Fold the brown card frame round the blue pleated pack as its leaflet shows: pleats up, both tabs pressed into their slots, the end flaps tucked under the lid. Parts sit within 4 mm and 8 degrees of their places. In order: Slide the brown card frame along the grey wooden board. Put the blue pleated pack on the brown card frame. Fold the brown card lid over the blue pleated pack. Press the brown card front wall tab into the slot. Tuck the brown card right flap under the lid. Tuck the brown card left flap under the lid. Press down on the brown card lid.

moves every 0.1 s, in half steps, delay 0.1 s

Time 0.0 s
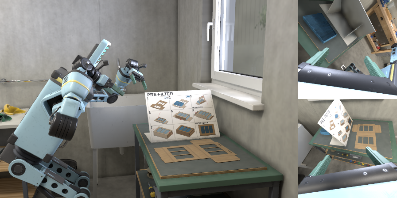C510 R462559592566563540555494417110e416579516 L484568727529567431441456432110e423591781

hold
B503497497
B511491489
B520483480
B529475472
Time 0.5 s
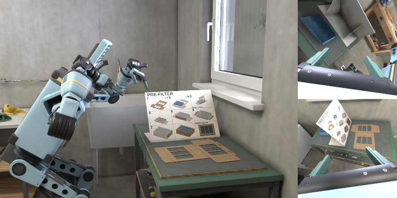C510 R464558587568563538553494415110e417578512 L491567721527566430439456434110e432591777

B533471467
B534470466
B531473469
B524479475
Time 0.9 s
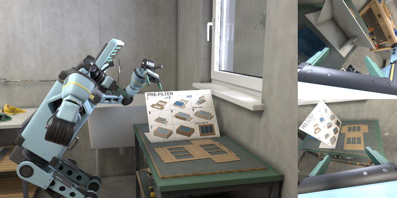C510 R474559566571563531544494410110e419579497 L514568697520567428432456441110e460591759

B515487484
hold
hold
hold
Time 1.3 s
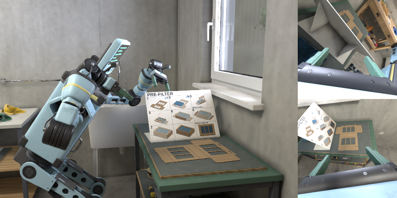C510 R476559561572563529542494409110e419579493 L519568691518567428431456443110e467591754

hold
hold
hold
hold
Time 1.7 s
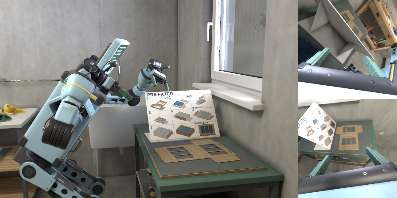C510 R476559561572563529542494409110e419579493 L519568691518567428431456442110e467591754

R507510496 L505506503503494500500
R516524491 L514512507507490502500
R525536487 L520518512507488502500
R531540487 L523522512507488502500
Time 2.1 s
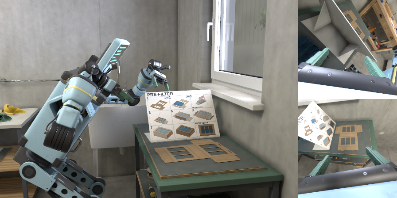C510 R479563559572563529542494409110e421585494 L522570692522569431435458437110e467591754

R534542487 L524524513507486502500
R535542489 L524522513507486502495
R538540492 L524522513505488503500
R539538496 L527520514505488503497
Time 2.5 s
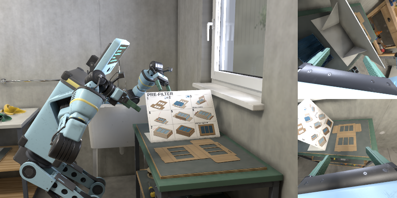C510 R487573557572563529542494409110e423596496 L527575695527573437442460429105e466591755

R540538498 L526520515507486502500
R541538499 L524520513508486501500
R541536502 L524520513507488502500
R542534506 L526520515507488502495
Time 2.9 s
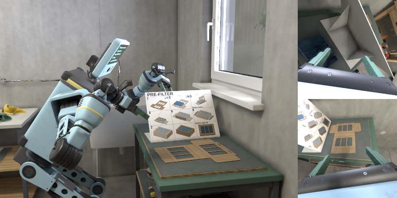C510 R495581557572563529542494410110e423600497 L533579698531577444450463422102e466591755

R546532508 L527520514507488502500
R545528510 L527518514507486502497
R544526512 L526518515508486504500
R547524515500502500500e509466492 L526518515507488502497
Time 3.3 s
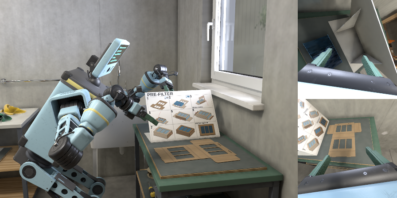C510 R505588560572563529542494410110e423597496 L538584701535580452459467415094e467590754

R544524515501510502500e520464496 L526516515507488502500
R542522512504516505500e535486504 L524514513507488502500
R542520512505524506500e567528524 L524514513507488502500
R545522517506532508500e592550541 L527516514507488502495
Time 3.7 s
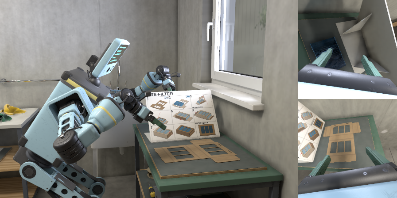C510 R515593563573565522532497405110e432595498 L544587704537583459467471410091e468589752

R548522520508534509500e595546551 L529516515507488502500
R545518519506536510500 L527512517507488502497
R544518521506536510500 L527510517506488500500
R543518524506536510500 L527512517507486502497
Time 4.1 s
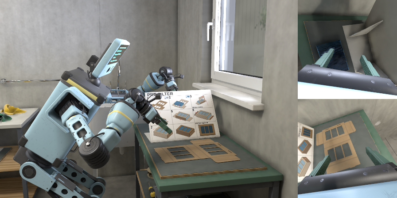C510 R525597567571570507506504400110e452603510 L550590708539586467476475406083e470588750

R543516524506536510500e572502557 L529516515507486502500
R542514525506536510500e563482547 L527516514507488502500
R542516525506536510500e555470540 L524518516507488502500
R542516525506534510500e551466538 L523520515507488502495
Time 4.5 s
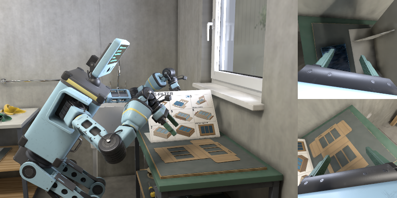C510 R534601573565575491477508403110e466601521 L556594711540588475486479403080e472586748

R539516525506534510500e548464541 L522522513507488502500
R539518525506536510500e546464542 L522524513507486502497
R540520526506536510500e543462545 L522522513507486502500
R539522527506534510500e540462547 L517526511507488502500
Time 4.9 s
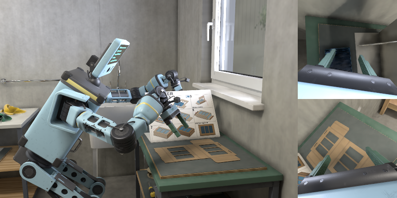C510 R543605578555581478452509413110e477593530 L561599714540590484496484401072e474586745

R539520527508534509500e537464550 L517526511507488502500
R536522527508536509500e534462550 L516530513507486502500
R535524526506534510500e531464552 L515528508507488502500
R535528526506534510500e529466556 L513528510507488502497
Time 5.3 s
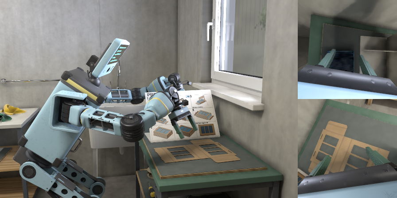C510 R551610584541586469430508429110e484585541 L564605716540591492506489401072e475587743

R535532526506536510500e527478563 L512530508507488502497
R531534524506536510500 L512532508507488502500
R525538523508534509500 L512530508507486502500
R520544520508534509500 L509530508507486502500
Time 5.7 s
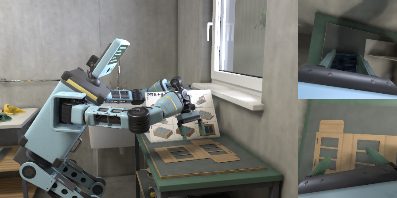C510 R558617589525590464413505452110e490583556 L567612718538592501515495401069e477588740

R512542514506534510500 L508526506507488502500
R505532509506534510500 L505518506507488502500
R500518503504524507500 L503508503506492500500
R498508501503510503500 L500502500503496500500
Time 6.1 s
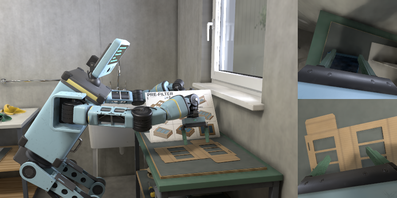C510 R560624591510593463404500474110e492584567 L568616719537593509524500403069e478589738

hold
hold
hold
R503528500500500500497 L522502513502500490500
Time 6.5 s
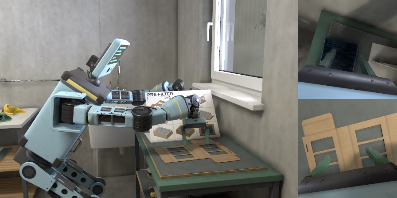C510 R560624591509593464403500475110e491584567 L568616719537593509524500403069e478589738

R504554499 L543504526506500479500
R503550500500498500497 L552514534507500474500
R503524500 L554522533507500474500
R500508500500500500497 L544534528505498481500
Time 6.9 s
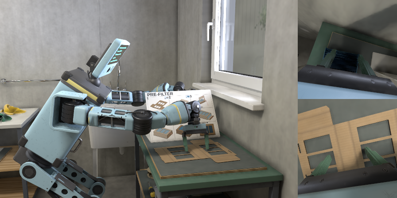C510 R560633591510593464404500474104e491588567 L578619726552585513524500403069e477591738

R500502500 L535544520504498486500
R499502498500500500497 L523548512
L512540505
R499502498500500500497 L504522502
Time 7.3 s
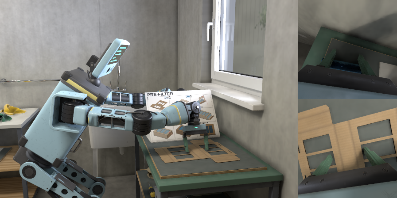C510 R560633591510593464403500474098e491589567 L584628729556581515525500403069e477595736

hold
R502502499498500501497
hold
R500502500500500500497
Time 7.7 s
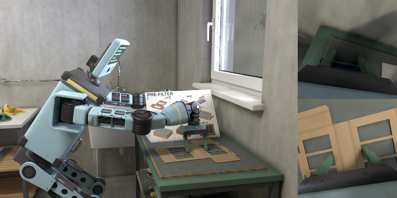C510 R560633591510593464403500474092e491588568 L584629729557581515525500403069e477595736

hold
R500502500500500500497
hold
R499502498500498500497 L497500500
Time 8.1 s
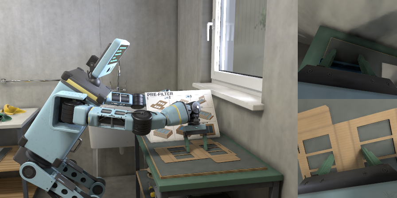C510 R560633591510593464403500474087e491589568 L584629729557581515525500403069e477595736

R494498487500494500500 L485500494499502498500
R488496473500486500500 L471500490500504500500
R479496460499478498500 L460500487498504504500
R473498449499470498500 L457502484499506508500
